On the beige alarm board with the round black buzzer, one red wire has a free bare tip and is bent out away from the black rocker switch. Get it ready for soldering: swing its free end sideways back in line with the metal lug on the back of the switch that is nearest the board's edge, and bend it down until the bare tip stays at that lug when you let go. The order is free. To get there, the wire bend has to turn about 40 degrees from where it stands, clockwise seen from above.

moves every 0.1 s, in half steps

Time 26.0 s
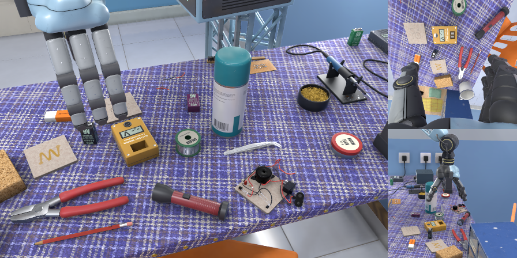C543 R456579367500600500539500408152t500408676i530590678m500590678r470590678e475450463

hold
Rt500509504i500495502m500495502r500495502
Rt500540512i500476509m500476509r500476509
Rt500581510i500449513m500449513r500449513
Rt500612491i500435509m500435509r500435509
Rt500604474i500442502m500442502r500442502
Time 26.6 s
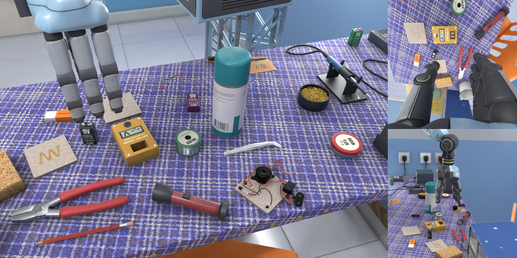C543 R456580367500600500539500408080t500455689i530559689m500559689r470559689e475450463

Rt500570472i500464498m500464498r500464498
Ri500489499m500494500r500489499
Rt500519488i500498499m500489499r500498499
Rt500512491i500495490m500473488r500495490
Rt500492499i500493470m500467467r500493470
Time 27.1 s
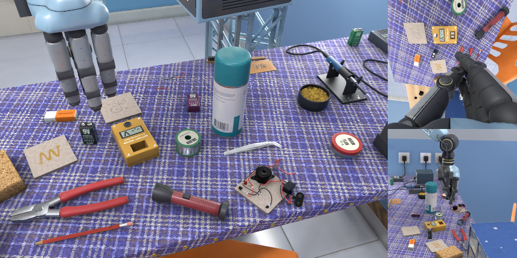C543 R456579367500600500539500408000t500521676i530512687m500535691r470512687e475450463

Rt500483499i500500450m500477448r500500450
Rt500479501i500507458m500483451r500507458
Rt500478505i500510474m500480457r500510474
Rt500491501i500505490m500489475r500505490
Rt500493501i500504496r500504496
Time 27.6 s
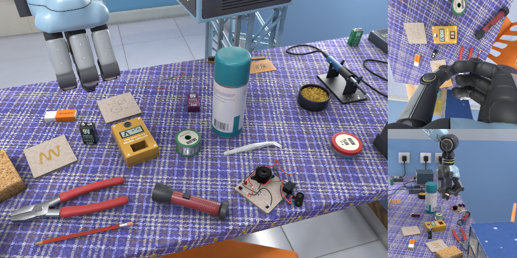C543 R456579367500600500539500408000t500502674i530512634m500516636r470512634e475450463

Rt500496501i500502498m500500497r500502498
R504500501500504500500
R515500500500508500500t500499501m500499499
R531500499500516500500m500499499
R549500498500526500500
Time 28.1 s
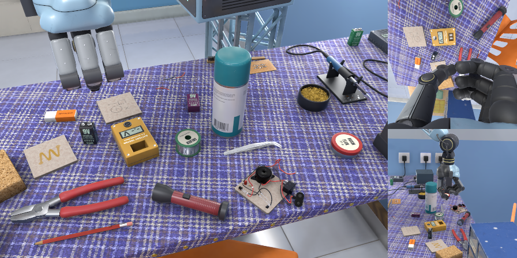C543 R459580366500600500533500406000t500499675i530514632m500516633r470514632e477449463

R570502498500540500500
R591502498500550500500m500499500
R605504496500558500500t500501501
R613508496500564500500m500499500
R617514495500566500500
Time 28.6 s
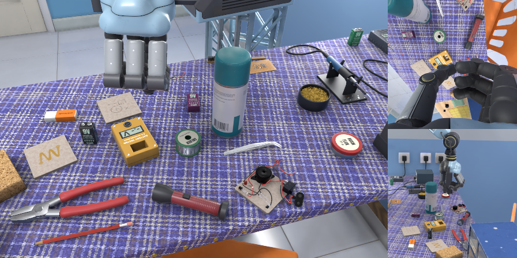C543 R484581365500600500485500401000t500499676i530514632m500515633r470514632e490448461

R617516495500566500500t500501500
R616520497500566500500
R616524497499566498500
R615530496499566498500
R612538497500568500500
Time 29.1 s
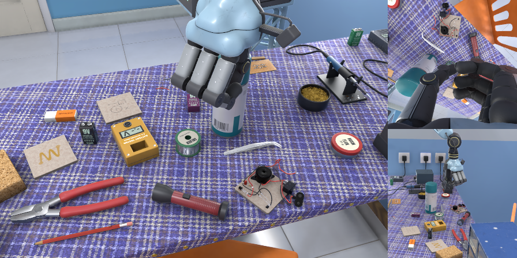C543 R515587364500600500430500428000t500500676i530514632m500515633r470514632e507449456

R610544497500568500500
R607554496500568500500
R601564496500568500500
R587572498498564501500
R570572498498558501500
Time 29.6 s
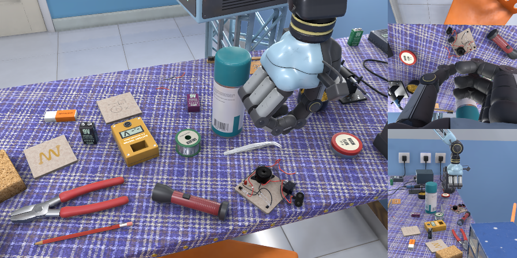C543 R543603362499600501401500483000t500500676i530514632m500515633r470514632e527457447

R552568499498550499500
R537562500498542499500
R525552499499532498500
R516540499500524500500
R508526500500516500500
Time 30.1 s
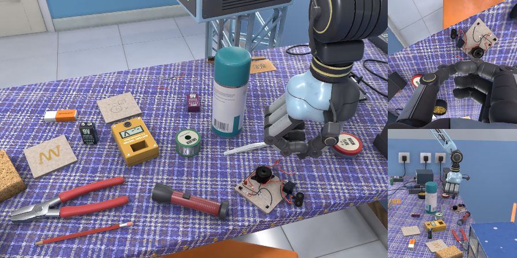C543 R553619362500600501402500519000t500500676i530514632m500515633r470514632e538466441

R506514500498510501500
hold
hold
hold
R499504502
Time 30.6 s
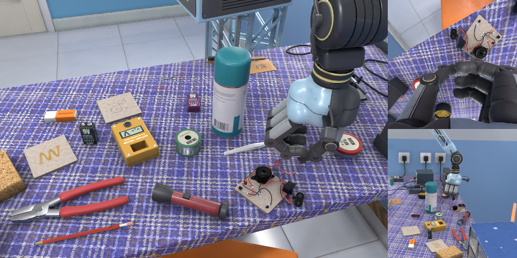C543 R554620362500600500403500524000t500500676i530514632m500515633r470514632e539467440

R499510502
R497516503
R496520501
R496522501
R496522501
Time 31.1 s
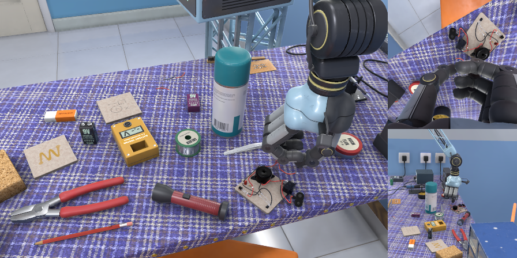C543 R553625362500600500403500524000t500500676i530514632m500515633r470514632e540469438

R498520501
R498516499
R496510495
R496504493
R495500491499504498500
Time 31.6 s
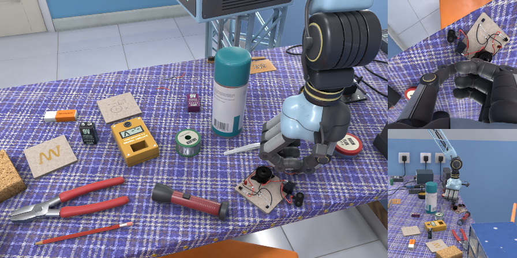C543 R552629361500600500403500524000t500500676i530514632m500515633r470514632e540472436

R496498493499508498500
R496498493500516500500
R496498493500522500500
R496498493500524500500
R492498494500524500500
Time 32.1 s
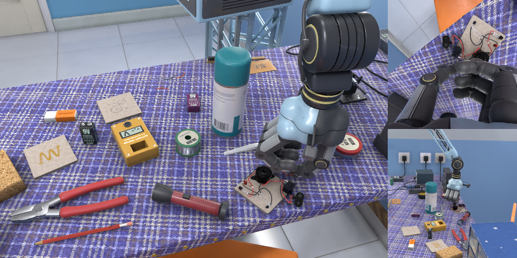C543 R551628359500600500408500538000t500500676i530514632m500515633r470514632e541473435

R493498496500526500500
R493498496500526500500
R493498496500524500500
R492498494500522500500
R493498496500520500500
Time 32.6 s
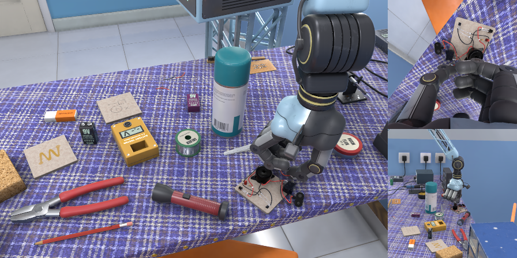C543 R549628358500600500418500557000t500500676i530514632m500515633r470514632e543473435

R493500498500516500500
R496500499500510500500
hold
hold
hold
R498498501500502500500
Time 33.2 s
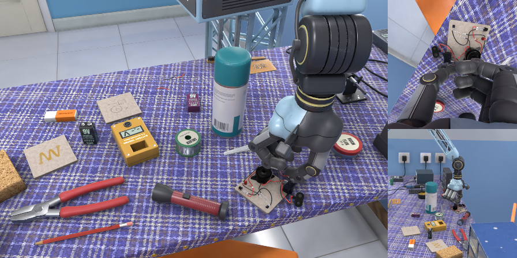C543 R548628357500600500424500565000t500500676i530514632m500515633r470514632e543474435

R498498499500506500500
R498498501
R501496502
R503488503
R501480502
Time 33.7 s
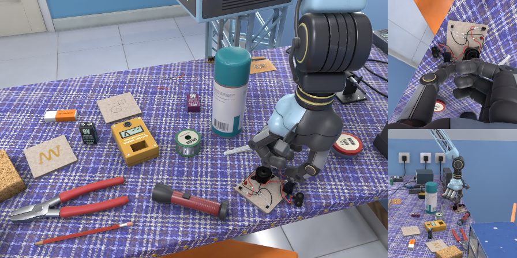C543 R548627357500600500426500567000t500500676i530514632m500515633r470514632e543473436

R500478500
R497480497
R495484489
R494488485
R492496488
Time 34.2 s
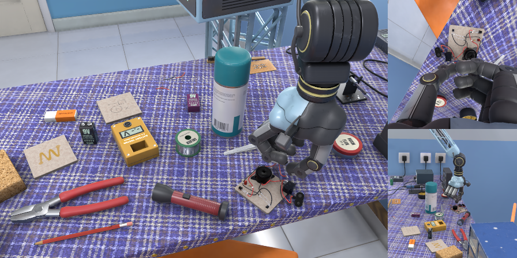C543 R547622355500600500426500567000t500500676i530514632m500515633r470514632e543471437

R495504489
R498508492
R499510496
R499510498
R499508498
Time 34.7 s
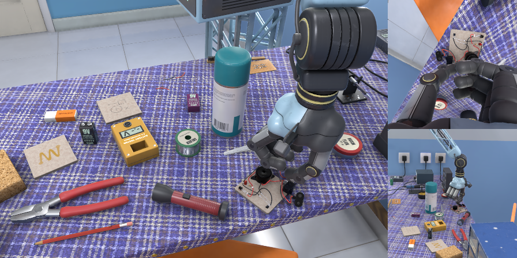C543 R546624353500600500426500567000t500500676i530514632m500515633r470514632e542473435

R500508500
R500506500
hold
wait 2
R499500502t500498501
R499496502
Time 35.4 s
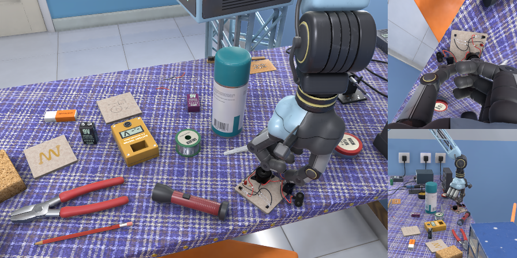C543 R547625353500600500426500567000t500501675i530514632m500515633r470514632e543474435

R499488502
R501480502
R501468504
R504456505t500501500
R509444510t500501500
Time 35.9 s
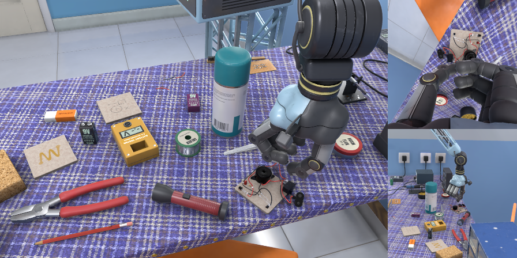C543 R547618354500600500426500567000t500500676i530514632m500515633r470514632e542470438

R515438516
R518444520
R516454520
R513470515
R509482510t500499500
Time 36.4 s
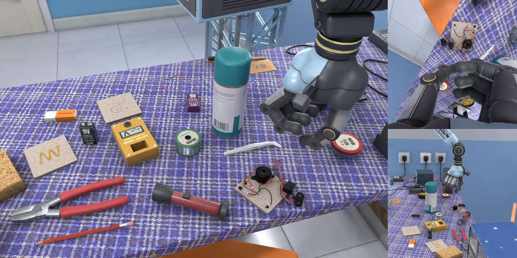C543 R551605358500600500426501567000t500501676i530514632m500515633r470514632e542462447

R504492505
hold
hold
hold
Rt500496502i500501505m500501505r500501505
Rt500474508i500512525m500511525r500512525
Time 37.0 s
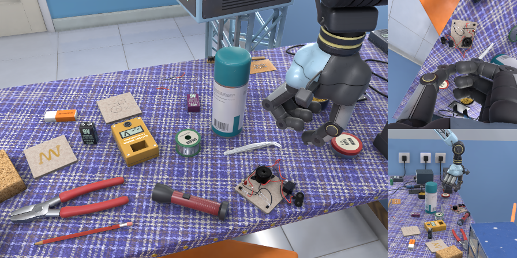C543 R551604359500600500426500567000t500499676i530514633m500515634r470514633e542462448

Rt500445509i500541544m500540543r500541544
Rt500429503i500560540m500560539r500560540
Rt500438496i500562519m500562519r500562519
Rt500459493
Rt500473492
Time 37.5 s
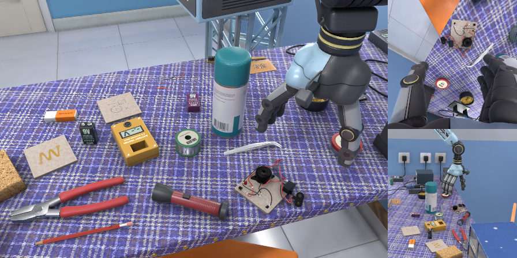C543 R551604359500600500426500567138t500423682i530584679m500585679r470584679e542462448

Rt500484494i500506499m500506499r500506499
hold
Rt500495498
hold
hold
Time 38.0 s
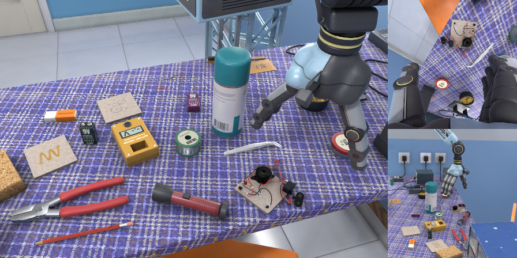C543 R551604359500600500426500567152t500408676i530590678m500591678r470590678e542462448

hold
hold
hold
hold
hold
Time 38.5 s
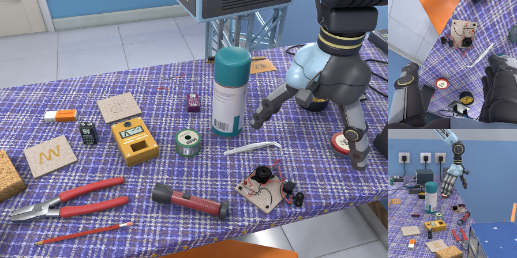C543 R551604359500600500426500567152t500407676i530590678m500591678r470590678e542462448

hold
hold
hold
hold
hold
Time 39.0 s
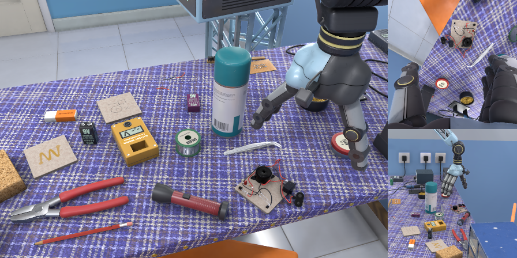C543 R551604359500600500426500567152t500407676i530590678m500591678r470590678e542462448

done
